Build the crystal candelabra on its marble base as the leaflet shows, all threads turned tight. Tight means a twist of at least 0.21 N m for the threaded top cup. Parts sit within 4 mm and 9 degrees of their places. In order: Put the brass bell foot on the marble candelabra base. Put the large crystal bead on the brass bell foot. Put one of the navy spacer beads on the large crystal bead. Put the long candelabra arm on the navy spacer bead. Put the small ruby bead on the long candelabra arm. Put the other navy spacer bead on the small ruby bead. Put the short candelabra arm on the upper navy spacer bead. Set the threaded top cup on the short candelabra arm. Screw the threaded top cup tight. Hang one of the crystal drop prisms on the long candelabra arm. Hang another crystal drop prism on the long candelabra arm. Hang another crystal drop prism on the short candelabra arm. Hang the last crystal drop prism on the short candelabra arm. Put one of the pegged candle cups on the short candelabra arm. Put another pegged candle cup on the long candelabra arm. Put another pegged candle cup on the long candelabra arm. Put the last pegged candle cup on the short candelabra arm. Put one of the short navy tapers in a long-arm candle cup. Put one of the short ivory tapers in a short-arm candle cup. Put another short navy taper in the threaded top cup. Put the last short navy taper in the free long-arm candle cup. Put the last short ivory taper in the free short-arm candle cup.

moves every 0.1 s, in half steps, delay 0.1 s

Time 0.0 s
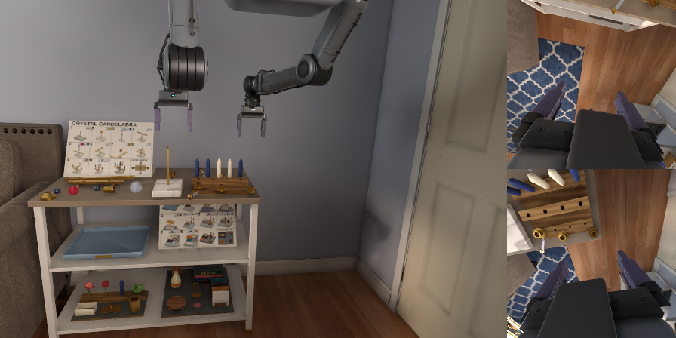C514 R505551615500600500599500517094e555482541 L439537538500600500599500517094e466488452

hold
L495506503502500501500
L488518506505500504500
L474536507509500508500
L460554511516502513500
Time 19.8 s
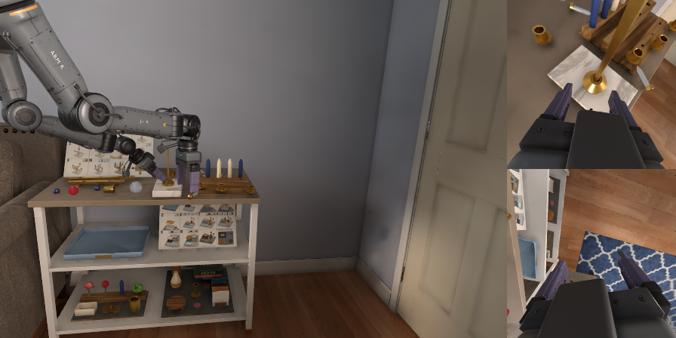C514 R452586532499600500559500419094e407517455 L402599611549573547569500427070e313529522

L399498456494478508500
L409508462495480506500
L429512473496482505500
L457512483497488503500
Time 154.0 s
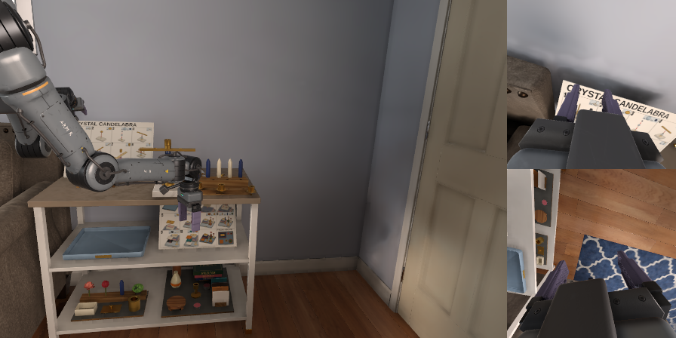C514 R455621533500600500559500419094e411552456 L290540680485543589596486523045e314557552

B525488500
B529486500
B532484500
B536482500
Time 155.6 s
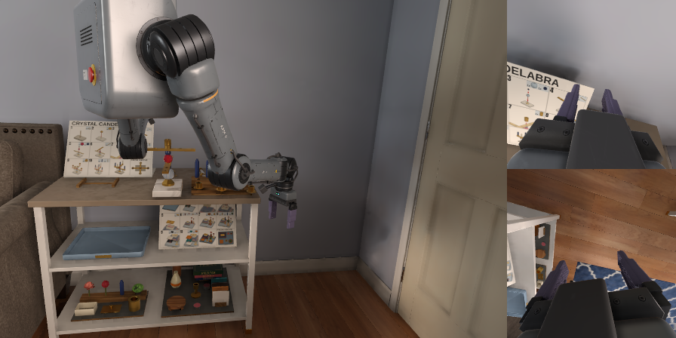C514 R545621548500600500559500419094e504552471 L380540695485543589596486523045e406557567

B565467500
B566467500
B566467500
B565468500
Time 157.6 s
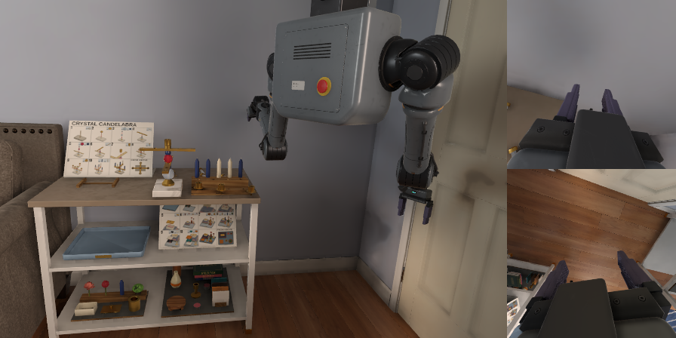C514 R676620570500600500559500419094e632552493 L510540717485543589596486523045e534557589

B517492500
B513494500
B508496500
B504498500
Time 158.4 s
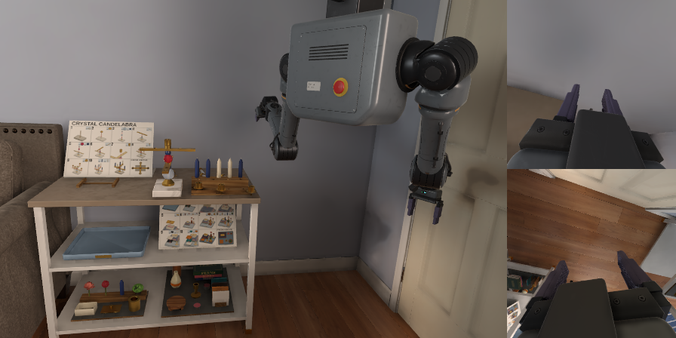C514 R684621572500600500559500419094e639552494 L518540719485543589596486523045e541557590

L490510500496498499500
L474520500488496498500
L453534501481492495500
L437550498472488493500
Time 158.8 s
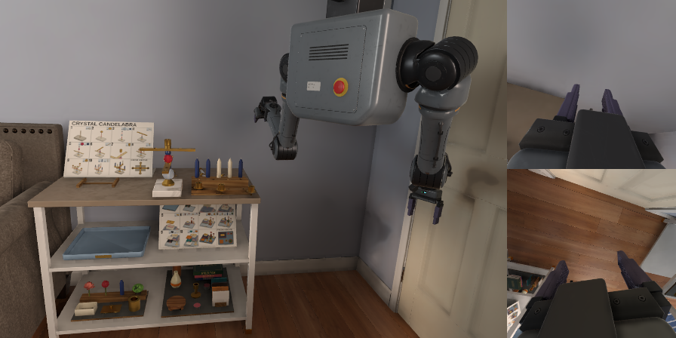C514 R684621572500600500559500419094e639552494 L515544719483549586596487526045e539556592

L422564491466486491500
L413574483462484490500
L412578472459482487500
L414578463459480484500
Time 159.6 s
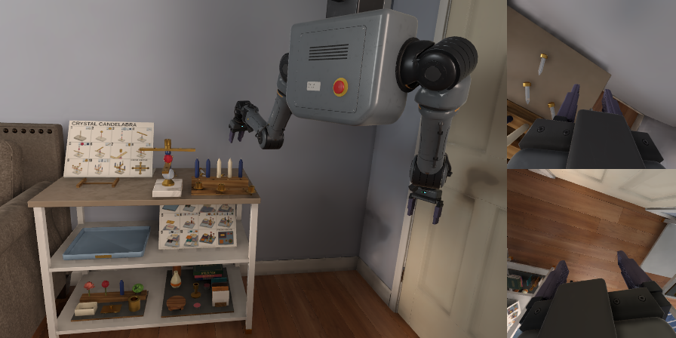C514 R684621572500600500559500419094e639552494 L480576706482590540582492556045e523547604

L452582430459478474500
L461582427460480473500
L473574432463482475500
L483562442471484479500
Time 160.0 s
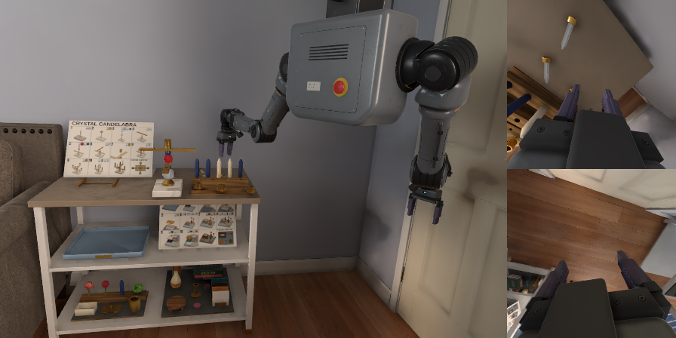C514 R684621572500600500559500419094e639552494 L470592692495599512572496569045e517542607

L492542460480488484500
L499526476488492490500
L499512489493496497500
L499506494
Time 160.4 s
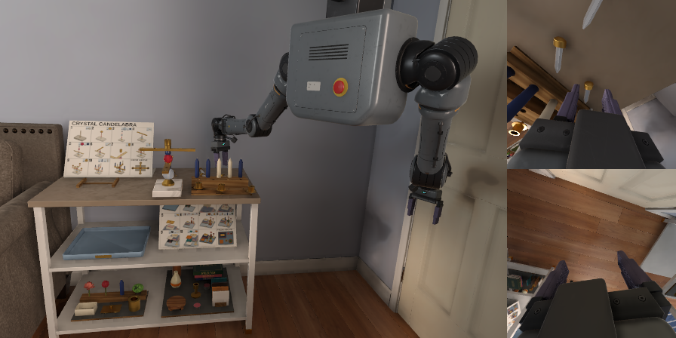C514 R684621572500600500559500419094e639552494 L468603682508600495564499577045e512537610

L500502497
L501500498500500500500
L500500500
hold
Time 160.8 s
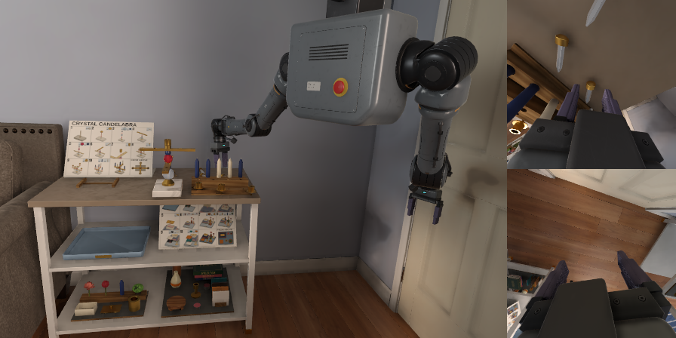C514 R684621572500600500559500419094e639552494 L468603682508600494564500577045e512537610

hold
hold
L502510501
L502520501
L501532498
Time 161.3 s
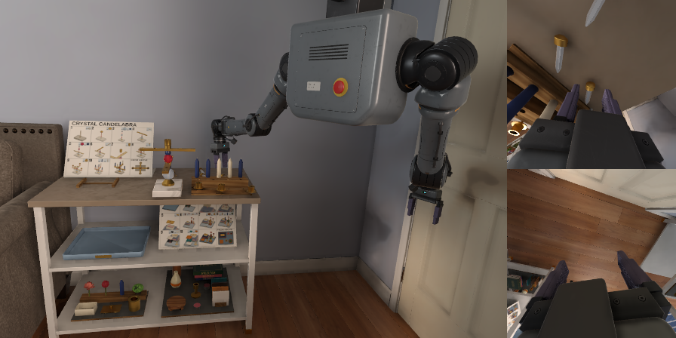C514 R684621572500600500559500419094e639552494 L468605682508599493564500577045e512536611

L501542498
L503542500
L503534500
L501522498
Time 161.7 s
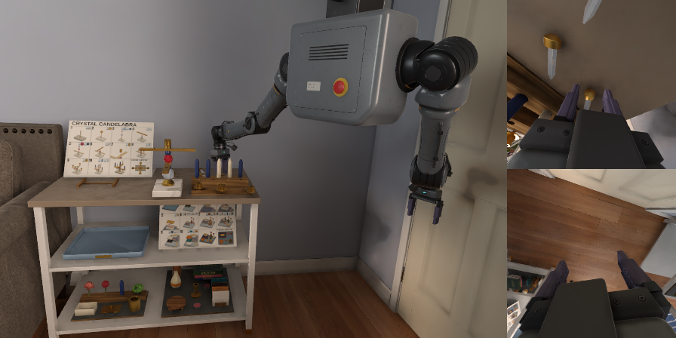C514 R684621572500600500559500419094e639552494 L469614682508599493564500577045e512534612

L498510499
L500504500
hold
L500500500
hold
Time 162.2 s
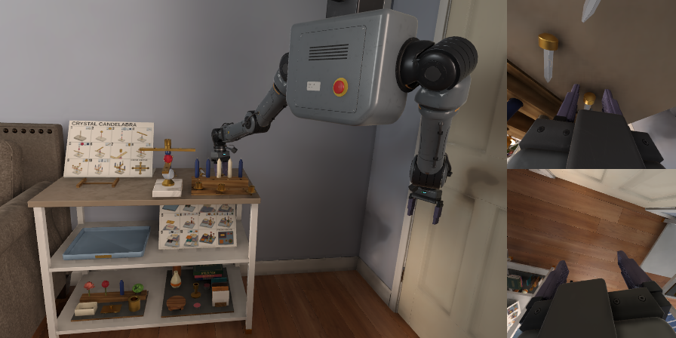C514 R684621572500600500559500419094e639552494 L469615682508600494564500577045e511534613

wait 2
L500500500500500497467
hold
L499500502500500500500
hold
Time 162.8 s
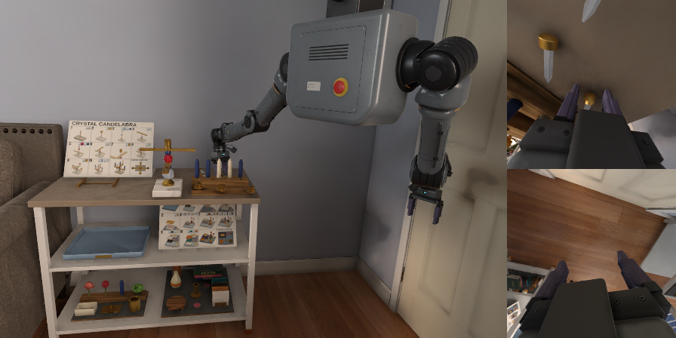C514 R684621572500600500559500419094e639552494 L469615682509599494564499577045e511533613

L501500498
hold
hold
hold
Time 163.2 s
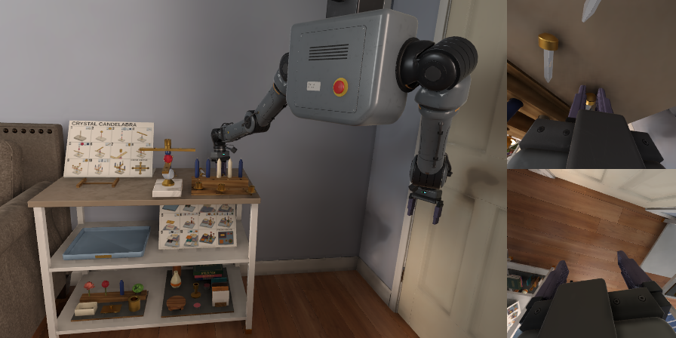C514 R684621572500600500559500419094e639552494 L469615681508599493564500577022e511533613

L499496502
L499490502502500501500
L495474503506498502500
L490458502513496506500
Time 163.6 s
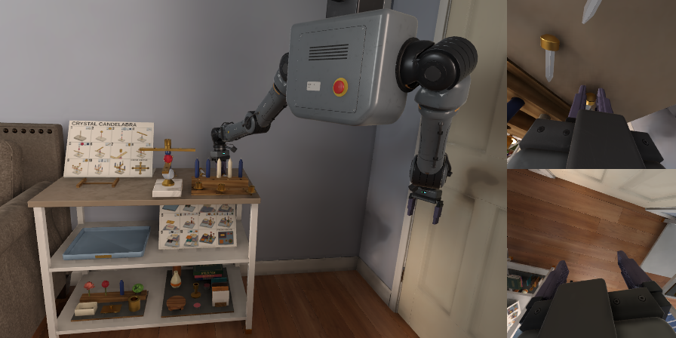C514 R684621572500600500559500419094e639552494 L468612682507600496564499577022e512536611

L479436504522494510500
L466418501531490515500
L454406491536488519500
L442404476536486522500
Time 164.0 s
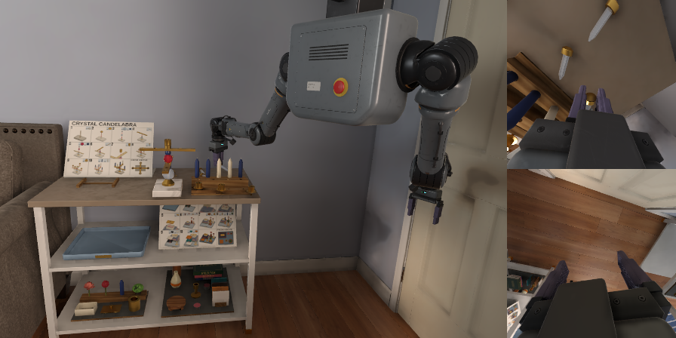C514 R684621572500600500559500419094e639552494 L463598682498599515560489579022e517545603

L435408463534482525500
L431412452530482527500
L431418442525482526500
L431424433521482528500
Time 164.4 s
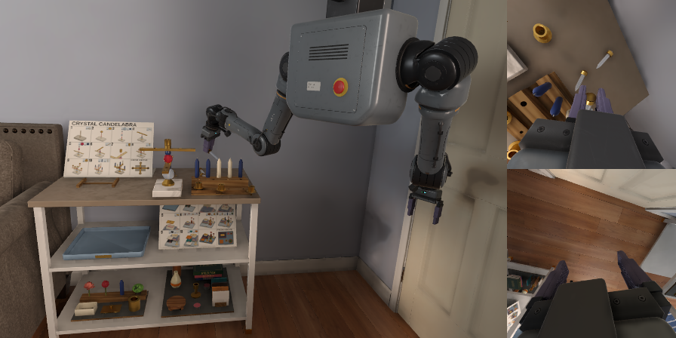C514 R684621572500600500559500419094e639552494 L447575671474589538552479583022e522554590

L433430424519484528500
L436434417516484528500
L441436414514484530500
L444438411512484530500
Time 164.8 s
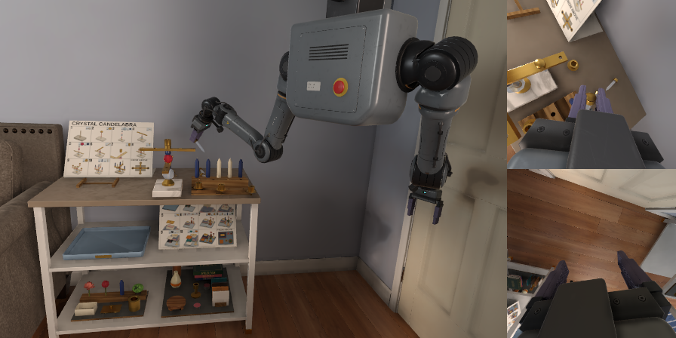C514 R684621572500600500559500419094e639552494 L434562656454577544547479586022e523558582

L448440406509486530500
L453440402508486532500
L459442402508486532500
L464444398506488533500e536510478
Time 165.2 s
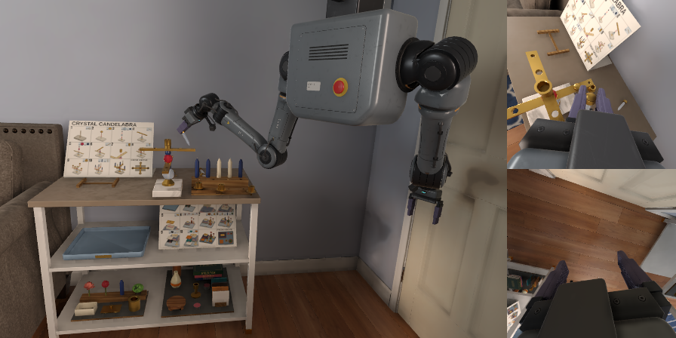C514 R684621572500600500559500419094e639552494 L422547632430558542541484590022e529562572

L470458401503490534500e547510487
L476482406502490533500e557508490
L483516414502492530500
L489548422500492528500
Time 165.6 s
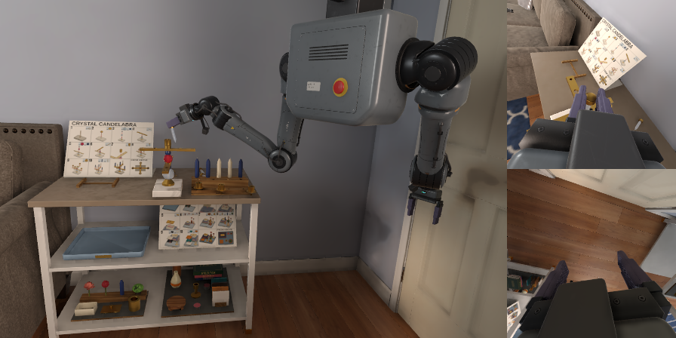C514 R684621572500600500559500419094e639552494 L416543611416538538538491592022e541563569

L496568432499494527500
L500570443498496522500
L500556459500498516500
L499536476500498510500
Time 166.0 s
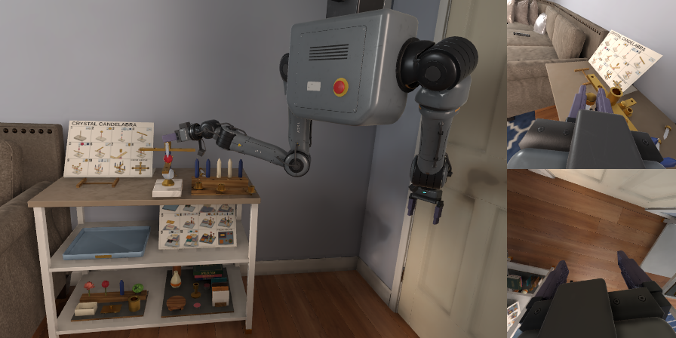C514 R684621571500600500559500419094e639552494 L416556599410525535536498593022e550564561

L499520486498498506500
L499510494
L500506497
L500502500502500501500
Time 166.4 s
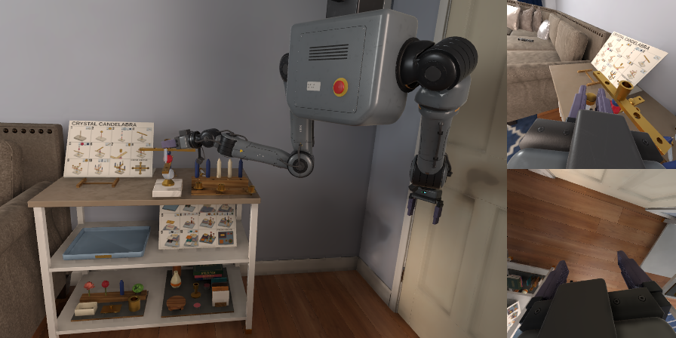C514 R684621572500600500559500419094e639552494 L416560596409522534535500594022e553564557

L500500500
L500500500
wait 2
L500504500
L503508500500500503500
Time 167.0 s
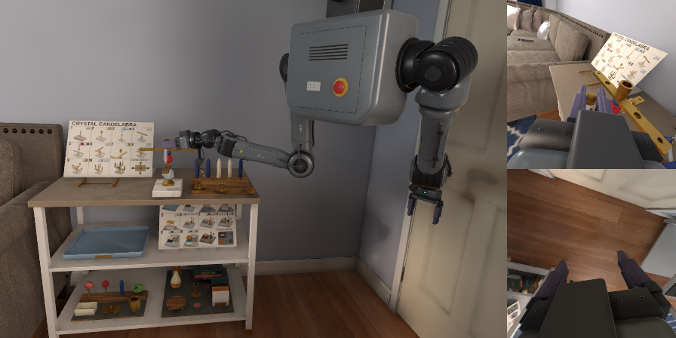C514 R684621572500600500559500419094e639552494 L416560596408521534535500594022e553564557

L504514501
L504520501500500503500
L503522500
L501526498
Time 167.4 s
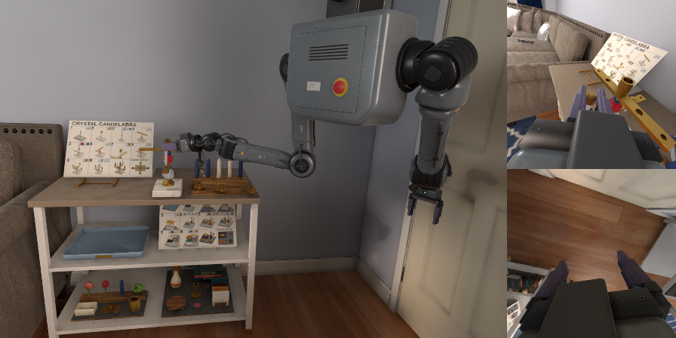C514 R684621572500600500559500419094e639552494 L417564596408519534535500594022e555564557

L500530500
L500536500
L500544500
L500550500
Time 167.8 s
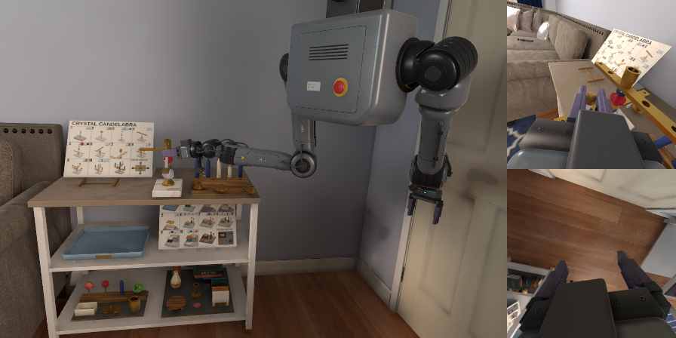C514 R684621572500600500559500419094e639552494 L417571596408519534535500594022e555564556

L500544500e501500506
L500534500
L500520500
L498510499
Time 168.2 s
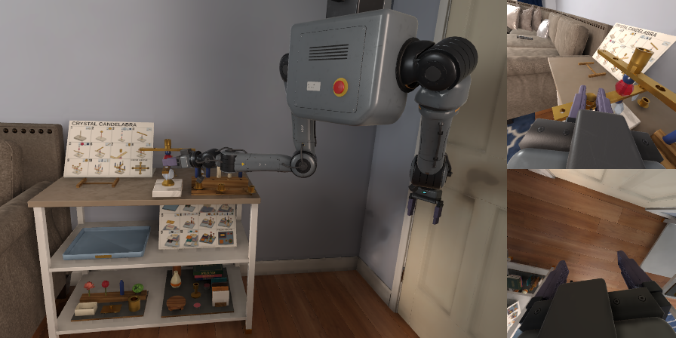C514 R684621572500600500559500419094e639552494 L417580596408519534535500594022e555564556

hold
L500504500
hold
hold
L500500500500500500500
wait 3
L500500500500500500523
hold
hold
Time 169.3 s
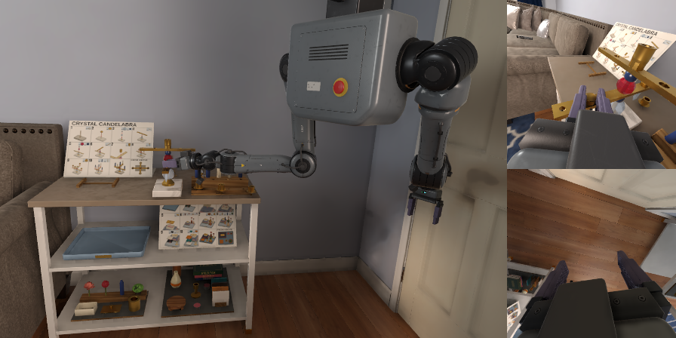C514 R684621572500600500559500419094e639552494 L417580596408518534535500594022e555564556

hold
hold
hold
L503500500
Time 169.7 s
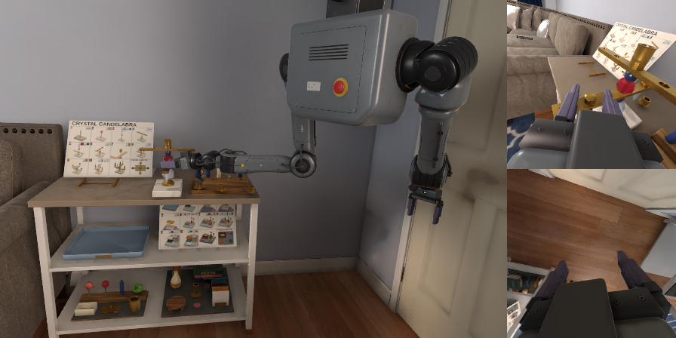C514 R684621572500600500559500419094e639552494 L417580596408518534535500594045e555564556

L510500498
L517498495498500499500
L525490495500500497500
L530476501501500496500
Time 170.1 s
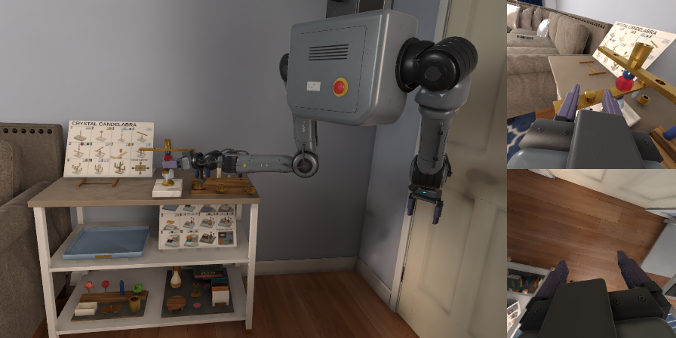C514 R684621572500600500559500419094e639552494 L420579595408520534535500594045e559563555

L529460516500502490500
L518444535501504486500
L503430554502506481500
L493424569501508477500e457504553
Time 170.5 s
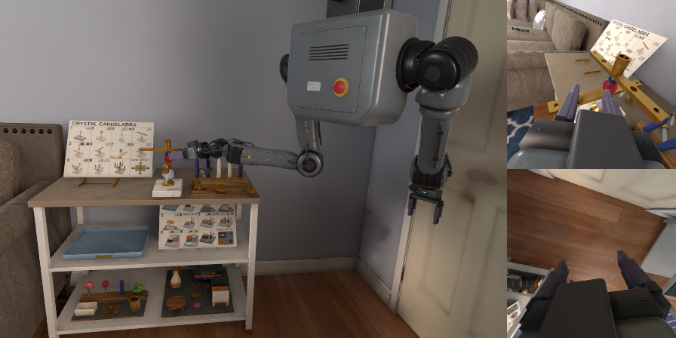C514 R684621571500600500559500419094e639552494 L424570600411527536537496593045e561563557

L490422582500508474500
L492432589500510474500
L495452594499512473500
L499476600496514471500
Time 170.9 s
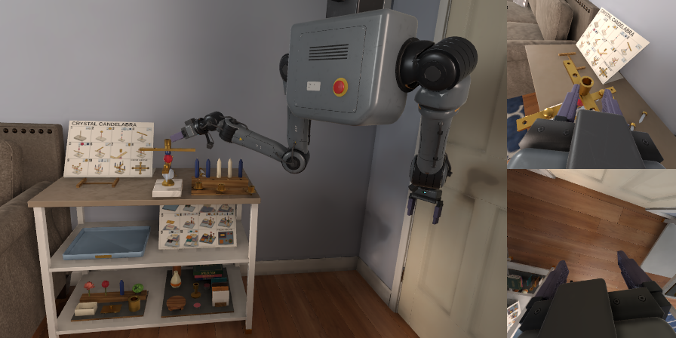C514 R684621572500600500559500419094e639552494 L422553621422545543542488590045e546563573

L505500607494516469500
L510522611493518471500
L517538612490520471500
L523546609487520471500
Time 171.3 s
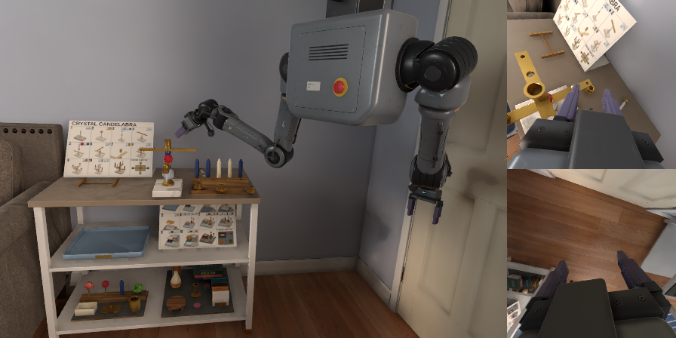C514 R684621572500600500559500419094e639552494 L425557646441564549551482584045e531559581

L527550607483522470500
L532554603478524470500
L538556596473526470500
L543560584467526473500
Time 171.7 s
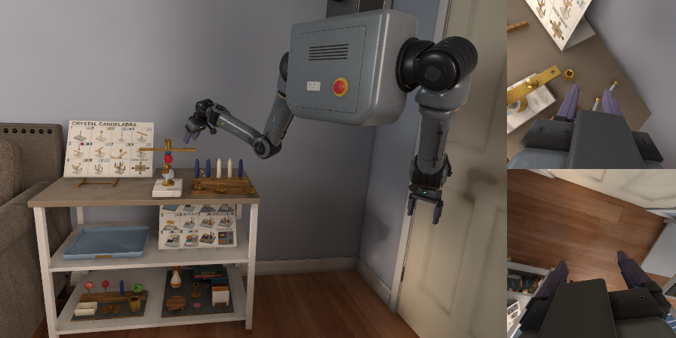C514 R684621572500600500559500419094e639552494 L430567666462580546559483578045e522555589

L544564569462526474500
L541564551458524476500
L535556533460520480500
L526546519463516485500
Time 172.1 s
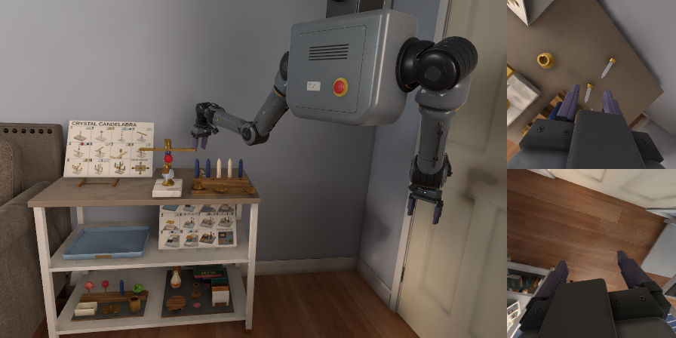C514 R684621572500600500559500419094e639552494 L440583681487597521572494569045e507541602

L518532507475510490500
L508518499484504495500
L503510497
hold
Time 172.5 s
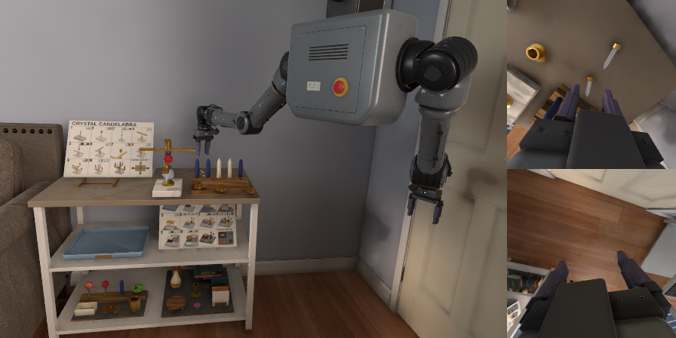C514 R684621572500600500559500419094e639552494 L443587681493599507575501566045e503534607

hold
hold
R500502500 L502502501
R500514500e500514500 L500514500e500514500
R500530500e500532500 L500530500e500532500
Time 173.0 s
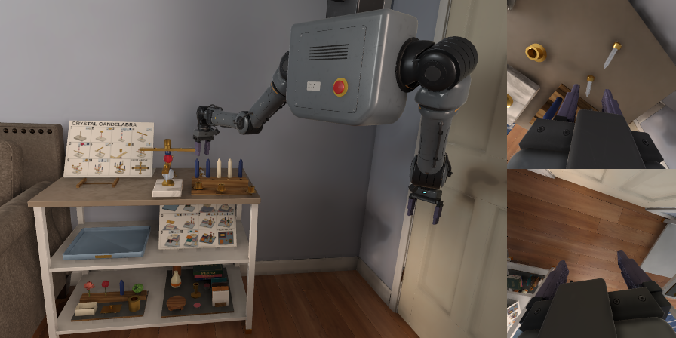C514 R684622572500600500559500419094e639553494 L443589681493599508575500566045e503535606

R498544499e500542500 L501544498e500542500
R500550500e502540501 L500550500e500542500
R500548500e502540501 L500548500e500540500
R500540500e500540500 L500540500e500540500
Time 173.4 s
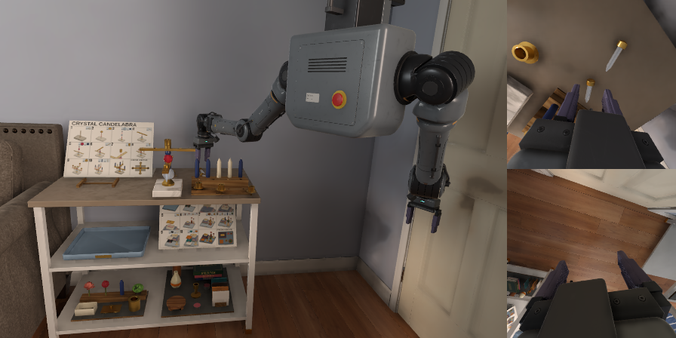C514 R684632572500600500559500419094e639562495 L443599681493599507575500566045e503545606

R500536500e498540499 L500536500e500538500
R500528500e498540499 L500526500e499538502
Re498526499 Le499524502
L499500502
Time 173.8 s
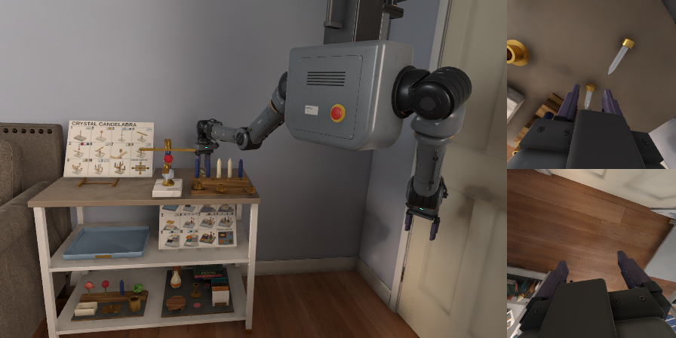C514 R684638571500600500559500419094e639570494 L443605681493599507575500566045e503552606

hold
hold
hold
L500510500
